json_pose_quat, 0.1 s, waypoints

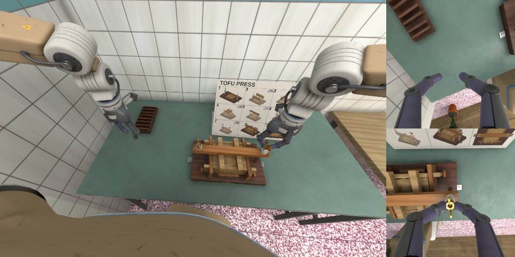R 415 -191 161, 0 -1 -100, 10 -100 1, 12, tips 0 -15 145, 0 13 146. L 331 331 177, 0 0 -100, -26 -97 0, 33, tips 0 25 146, 0 -25 146. Base. Head 14 52. Camera 93 20 597, 60 15 -79, 25 -97 0
{"right": {"position": [0.415, -0.191, 0.161], "rotation": [0.003, 0.999, 0.048, 0.000], "gripper": 0.012, "thumb": [0.000, -0.015, 0.145], "index": [0.000, 0.013, 0.146]}, "left": {"position": [0.331, 0.331, 0.177], "rotation": [0.001, 0.991, -0.131, -0.002], "gripper": 0.033, "thumb": [0.000, 0.025, 0.146], "index": [0.000, -0.025, 0.146]}, "base": [0.000, 0.000, 0.000], "head": [0.248, 0.900]}

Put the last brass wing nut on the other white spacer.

{"right": {"position": [0.414, -0.189, 0.159], "rotation": [0.001, 0.999, 0.045, -0.002], "gripper": 0.000, "thumb": [0.000, -0.002, 0.139], "index": [0.000, -0.007, 0.136]}, "left": {"position": [0.331, 0.331, 0.176], "rotation": [-0.001, 0.990, -0.138, -0.002], "index": [0.000, -0.024, 0.146]}, "base": [0.000, 0.000, -0.001], "head": [0.242, 0.900]}
